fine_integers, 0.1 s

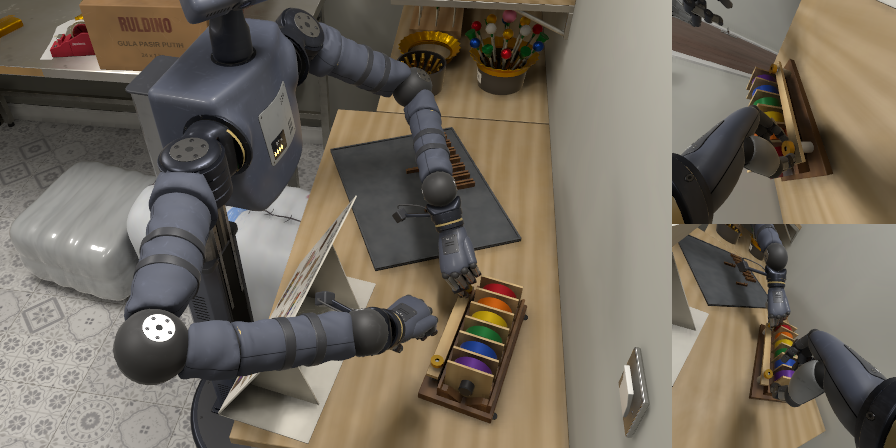R 430 -227 200, 7 18 -98, 38 90 20, 23, tips 15 20 124, 15 73 126, 7 44 74, -10 40 66, -21 39 60. L 501 18 78, 44 6 -90, -14 99 0, 10, tips 15 -29 124, 15 -63 125, 7 -45 63, -10 -42 56, -22 -41 51. Base. Camera 569 -931 1170, -25 67 -69, 95 31 -4
42983,-22695,19953,6108,30376,3034,2310,1462,2035,12396,1495,7299,12573,656,4391,7430,-960,4026,6611,-2147,3903,5962,50120,1816,7771,-1870,26794,443,1007,1487,-2917,12402,1517,-6320,12518,654,-4528,6277,-972,-4200,5628,-2182,-4140,5113,0,0,0

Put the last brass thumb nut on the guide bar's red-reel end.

43680,-21569,18835,2488,29987,2861,2326,1481,1999,12391,1482,7267,12572,654,4356,7372,-961,4026,6616,-2128,3910,5970,50082,1973,7648,978,26837,-219,0,1626,-4271,12040,1756,-5061,12146,652,-4531,6271,-988,-4138,5677,-2149,-4142,5107,-16,0,-2
